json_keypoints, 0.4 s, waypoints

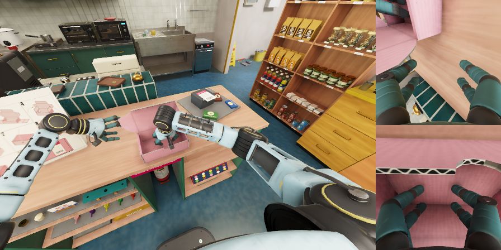R 545 -56 884, 34 2 -94, -8 100 -1, 46, tips 18 -32 131, 19 30 130, -19 31 131, -19 -31 131. L 625 144 942, 31 -68 -67, 0 70 -71, 73, tips 18 44 131, 19 -45 131, -19 -45 131, -19 45 131. Base. Head -20 45. Camera 127 -26 1387, 67 -24 -71, -34 -94 0
{"right": {"points": [503.6, -58.9, 996.5, 547.6, -89.0, 884.0, 542.2, -23.4, 883.6], "thumb": [18.2, -32.1, 130.8], "index": [18.6, 29.9, 130.1], "middle": [-18.6, 31.0, 131.2], "ring": [-18.6, -30.9, 130.9]}, "left": {"points": [588.0, 224.8, 1022.5, 624.7, 176.0, 909.3, 624.9, 111.0, 975.2], "thumb": [18.4, 44.1, 131.4], "index": [18.6, -44.7, 130.9], "middle": [-18.6, -44.6, 131.2], "ring": [-18.6, 44.6, 131.3]}, "base": [0.0, 0.0, 0.000], "head": [-0.343, 0.786]}

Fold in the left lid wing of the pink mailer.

{"right": {"points": [504.3, -59.8, 986.6, 547.8, -90.1, 873.9, 542.4, -24.0, 873.6], "thumb": [18.5, -31.8, 130.6], "index": [18.6, 32.5, 132.1], "middle": [-18.6, 31.5, 130.4], "ring": [-18.6, -31.0, 130.5]}, "left": {"points": [587.7, 224.2, 1021.0, 623.4, 174.8, 907.8, 622.6, 109.9, 973.6], "index": [18.6, -44.6, 131.0], "middle": [-18.6, -44.5, 131.3], "ring": [-18.6, 44.5, 131.4]}, "base": [-0.1, 0.5, 0.000]}
